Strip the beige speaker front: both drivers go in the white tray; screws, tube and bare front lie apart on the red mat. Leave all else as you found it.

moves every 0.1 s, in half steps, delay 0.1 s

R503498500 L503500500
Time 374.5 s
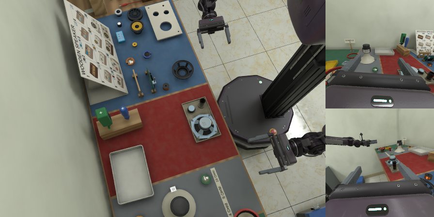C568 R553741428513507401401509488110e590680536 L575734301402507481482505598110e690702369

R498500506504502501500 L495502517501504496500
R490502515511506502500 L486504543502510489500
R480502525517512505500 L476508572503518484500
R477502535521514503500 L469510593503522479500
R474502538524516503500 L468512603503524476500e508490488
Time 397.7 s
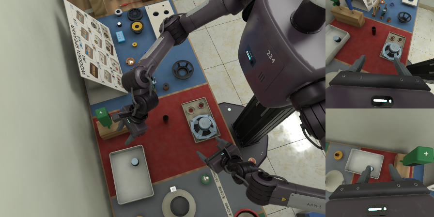C568 R453732323454584472447500585052e505697414 L534744312461573557582500557084e633687254

R490468517505504494500e479468481 L493490470
R492470516504504495500e448416506 L494490472500496500500
R488472521504506492500e441396521 L495490469500496500500
R479470535506510488500e455398513 L494488462501494502500
R470460547508512484500e461380508 L491482447501492502500
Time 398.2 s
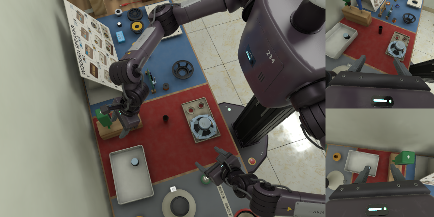C568 R450724328459589478452500588062e496681413 L532742303458572556580500561084e634684253

R459456559512516479510e470370507 L488478437501492502500
R451478565511518475500e485402493 L489480444501492502500
R452506560510516476500e497448485 L492488459500494500500
R465526543505512484500e499476478 L496494481
R480534524503508490500e500490480 L499496496
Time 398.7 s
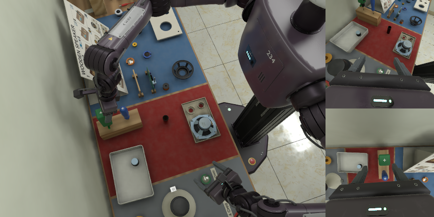C568 R437720343475597491466500594072e490655414 L529737288454571553575500566084e636682253

R492530513e501498487
R499518506e501498494
R502508503
hold
hold
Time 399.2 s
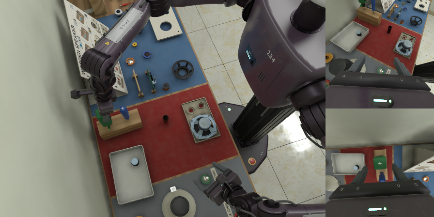C568 R435726345478597492468500595072e490653412 L529737288454571553575500566084e636682253

R500504503
R493524500 L502498503
R487544499
R487554499502500499500
R491554501
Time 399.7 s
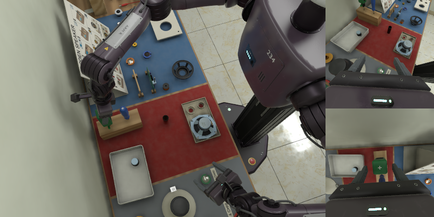C568 R433733345478597493468500595072e490655410 L529737288454571553575500566084e636682253

R496544501
R497532502
R500522503
R501516502499502498500
R500508503
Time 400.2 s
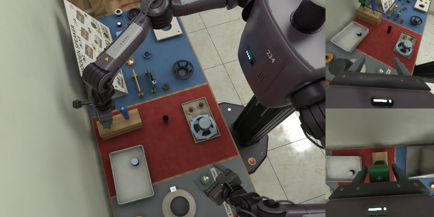C568 R431743344479597493468500595072e491660406 L529737288454571553575500566084e636682253

hold
hold
R504498505498500501460
R504498505498500501460
R502498503500500500460
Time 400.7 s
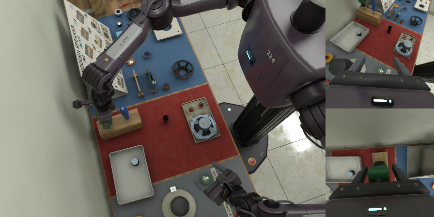C568 R431744344479598493468500595072e491661406 L529737288454571553575500566084e636682253

hold
R503500500500500500460
R504500502500500500472
hold
hold
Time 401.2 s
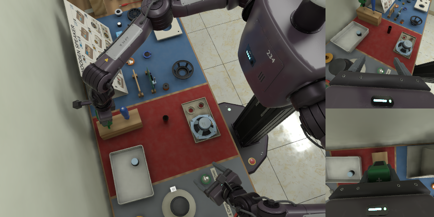C568 R431744344479598493469500595042e491661405 L529737288454571553575500566084e636682253

hold
hold
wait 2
R502482503
R502464503
R501442502
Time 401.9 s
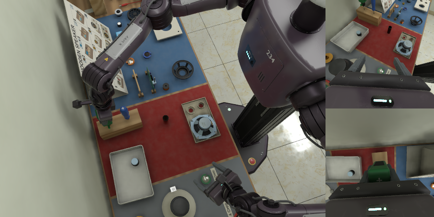C568 R431743344479598493468500595042e491661406 L529737288454571553575500566084e636682253

R504430502
R504420502
R505420504
R515430504e499452506 Le495498494
R534446505500498500500e500446520
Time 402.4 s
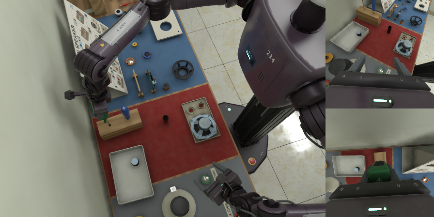C568 R431725344479598493468500595042e490652408 L529737288454571553575500566084e636682253

R561464510e500452537
R588480512500498500500e501458546
R595494512500496500500e505456541
R591502513500496500500e507454527
R591506510500494500500e510456520
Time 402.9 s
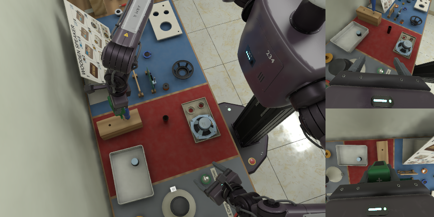C568 R452717346479597492466500594042e491638419 L529737288454571553575500566084e636682253

R596508509499492498500e511460515
R601510513500492497500e508470511
R603510512502490499500e504486509
R603514512500488500500e502498506
R600514511500486500500e500500503
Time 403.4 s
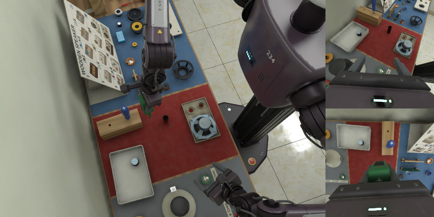C568 R479721348480597491458500591042e493629424 L529737288454571553575500566084e636682253

R600516511500484500500
R601520510500482500500
R601522510499478498500
R599522510500474497500
R593528509502470499500e495512466
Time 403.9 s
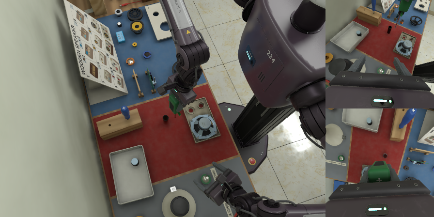C568 R507727350482597487443500582042e492631422 L529737288454571553575500566084e635681253

R585534507500470500500e496516461
R562536507500476500500e494520472
R535534507500482500500e495522484
R516526505500490500500e495522494
R505516504500496500500e498512497
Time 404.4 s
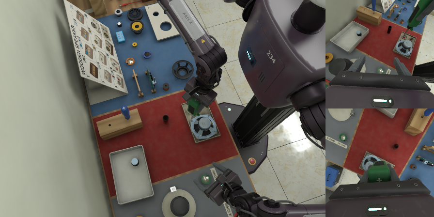C568 R523736351485597484426500567042e491636414 L529737288454571553575500566084e635682253

R502508503e499504498
hold
hold
hold
R501502502499500498500
R498508501
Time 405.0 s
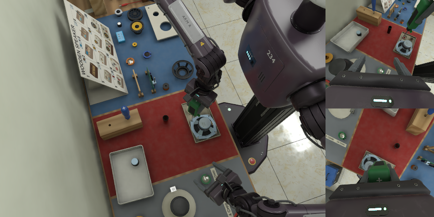C568 R524738351485598484425500566042e491638413 L529737288454571553575500566084e635681253

R500510503
R502508503
R501512502
R501514502
R503514500
